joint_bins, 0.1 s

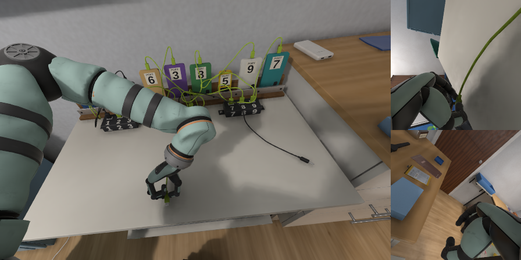R joints 157 83 -124 122 -132 138 -89, 446 -327 215, 0 0 -100, -1 -100 0, 15, tips 14 20 91, 14 59 92, 6 36 62. L joints 113 55 -102 120 -91 115 -38, 328 159 31, -49 -22 -85, 37 -93 2, 2, tips 15 -28 90, 15 -48 91, 6 -37 58. Torso joints 121. Base. Head 16 33. Camera 235 24 437, 60 23 -76, 26 -96 -8

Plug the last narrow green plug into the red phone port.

128 128 128 128 128 128 128 49 128 128 128 128 128 128 128 128 128 142 141 127 138 119 133 123 0 128 128 128 128 128 128 128 128 127 128 128 128 128 128 128
